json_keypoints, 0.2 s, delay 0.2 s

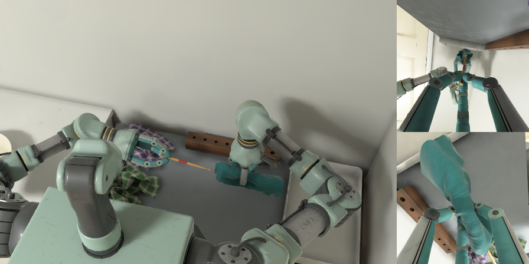R 492 -184 100, -1 0 -100, -58 82 1, 9, tips 0 -11 145, 15 10 146, -9 2 144. L 474 43 137, 0 -97 -22, 77 15 -62, 2, tips 0 8 147, 9 -5 148, -8 -4 147. Camera -302 -239 1205, 63 15 -76, 24 -97 0
{"right": {"points": [493.1, -184.9, 219.8, 500.1, -196.6, 99.7, 483.2, -172.4, 100.0], "thumb": [0.0, -11.0, 145.2], "index": [14.7, 9.9, 146.3], "middle": [-9.2, 2.5, 144.4]}, "left": {"points": [473.5, 159.6, 164.4, 482.6, 44.3, 130.5, 465.4, 41.0, 144.5], "thumb": [0.0, 8.4, 147.1], "index": [8.8, -5.0, 147.6], "middle": [-8.2, -3.9, 147.4]}}

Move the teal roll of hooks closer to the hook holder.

{"right": {"points": [492.5, -185.1, 220.4, 497.4, -192.5, 100.3, 484.4, -177.3, 100.5], "thumb": [0.0, -3.0, 141.2], "index": [1.2, 0.6, 138.5], "middle": [1.4, -0.8, 139.2]}, "left": {"points": [478.2, 161.5, 146.7, 485.5, 44.1, 121.1, 470.2, 42.0, 133.7], "thumb": [0.0, 0.6, 143.5], "index": [-1.5, 1.4, 142.0], "middle": [2.1, 1.9, 141.7]}}
